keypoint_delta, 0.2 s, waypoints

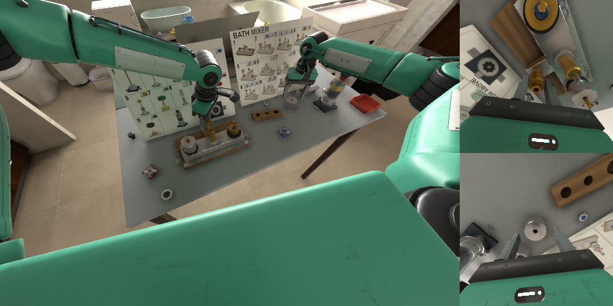R 298 467 611, 0 100 -1, -100 1 9, 71. L -94 435 418, -14 99 5, -33 0 -94, 34. Base. Camera 528, 0 85 53, 100 0 0

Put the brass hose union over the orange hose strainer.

R500500500 L501505500503500510496500491 B500500500
